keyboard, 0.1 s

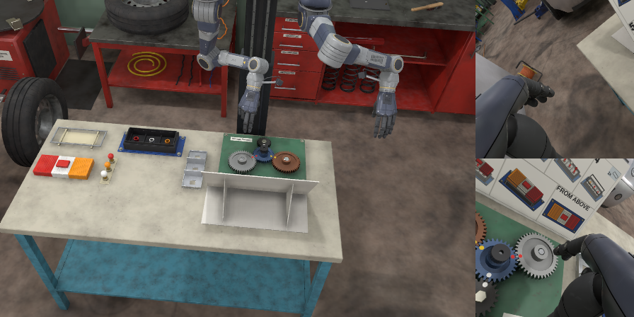R 105 1245 1382, 0 100 0, -29 0 -96, 96, tips 15 -12 123, 24 104 125, 6 107 126, -10 40 66, -21 39 60. L 587 1130 1254, 0 100 0, 11 0 99, 96, tips 15 12 123, 21 -106 124, 4 -106 125, -13 -107 122, -28 -104 102. Base. Camera 1416, 3 73 68, 100 -4 0

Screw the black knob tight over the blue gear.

esc
